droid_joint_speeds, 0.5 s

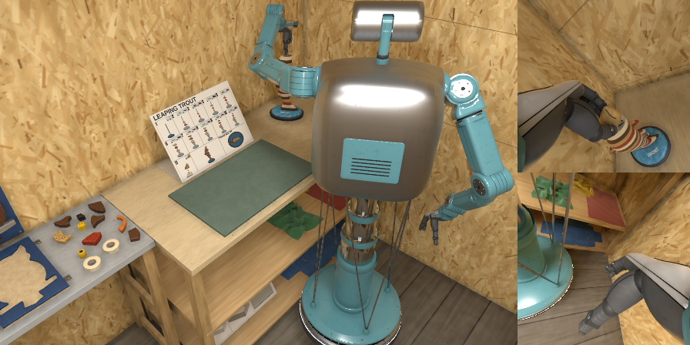R joints -31 28 -17 80 43 -19 -23, 100 -281 638, -28 3 -96, 91 34 -25, 96, tips 15 -12 123, 21 106 124, 4 106 125. L joints 75 43 -35 64 56 -83 5, 623 403 1200, -1 -6 -100, -100 2 0, 25, tips 15 -26 124, 21 -66 125, 4 -66 125. Torso joints 420. Base. Camera -1265 53 1950, 77 21 -61, 23 -97 -5

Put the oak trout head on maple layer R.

[-0.01, 0.00, 0.01, 0.01, -0.01, -0.01, 0.00, 0.00, 0.000, 0.000, 0.000, 0.000, 0.000, 0.000, 0.000, 0.000, 0.000, 0.00, 0.04, -0.08, 0.02, 0.06, 0.05, 0.03, 0.89, 0.000, -0.002, -0.001, 0.000, 0.000, 0.000, 0.000, 0.000, 0.000, -0.002, 0.000, 0.000, 0.000]
